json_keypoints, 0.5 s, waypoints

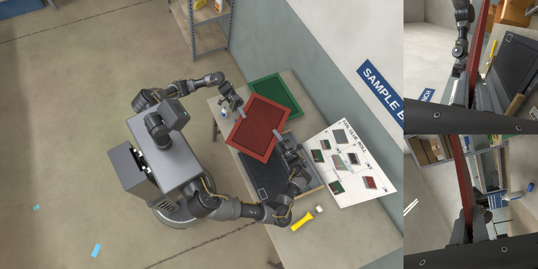R 606 -120 979, 5 100 3, -1 3 -100, 8. L 513 42 985, -8 -100 -2, -1 2 -100, 8. Base. Camera 37 -358 2161, 17 34 -92, 86 -51 -3
{"right": {"points": [600.1, -239.7, 975.5, 605.9, -120.2, 992.5, 605.5, -119.5, 964.8]}, "left": {"points": [523.1, 161.7, 987.4, 513.3, 42.4, 970.9, 513.6, 41.8, 998.6]}, "base": [0.0, 0.0, 0.000]}

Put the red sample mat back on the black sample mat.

{"right": {"points": [599.4, -239.3, 975.8, 605.1, -119.8, 989.3, 604.8, -119.2, 968.9]}, "left": {"points": [523.8, 160.9, 985.1, 513.1, 41.3, 955.4, 513.1, 41.4, 1015.1]}}
